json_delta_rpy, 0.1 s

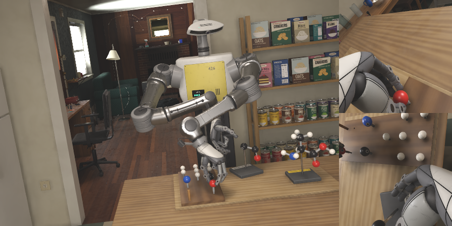R 465 112 146, 55 75 -37, 19 -54 -82, 60, tips 12 13 135, 26 89 136, 7 89 136, -11 43 71. L 741 38 79, -3 -10 -99, -34 -93 10, 20, tips 16 -32 134, 26 -69 136, 7 -68 135, -11 -45 64. Base. Camera 2174 164 648, -97 -18 -19, -16 98 -12

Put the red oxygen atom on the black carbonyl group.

{"left": {"position": {"x": -3.5, "y": 2.3, "z": 9.6}, "rotation": {"roll": -1.7, "pitch": 1.9, "yaw": -1.0}, "grip": 0.05, "thumb": {"thumb_x": -0.2, "thumb_y": -1.3, "thumb_z": -0.4}, "ring": {"ring_x": 0.0, "ring_y": -0.6, "ring_z": -1.1}}}
